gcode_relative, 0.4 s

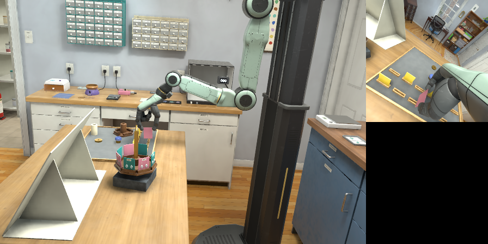R 521 -73 107, -6 4 -100, 98 -20 -7, 23, tips 20 27 148, 20 85 150, 8 53 86, -14 48 77. Base. Camera 639 1329 601, -19 -93 -31, -98 18 6

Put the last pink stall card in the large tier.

G91 G1 X-0.7 Y-1.1 Z1.3 A-0.3 B1.2 C-26.6 S19.7
